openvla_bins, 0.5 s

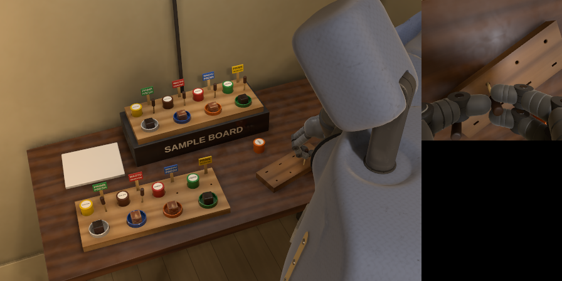R 316 46 1784, -24 64 73, -97 -19 -15, 0, tips 0 -12 158, 15 8 160, -15 8 160. Base. Camera 1298, -4 -75 -66

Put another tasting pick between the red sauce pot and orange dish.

85 109 97 127 132 129 0 128 128 128 128 128 128 128 128 128 128 128 128
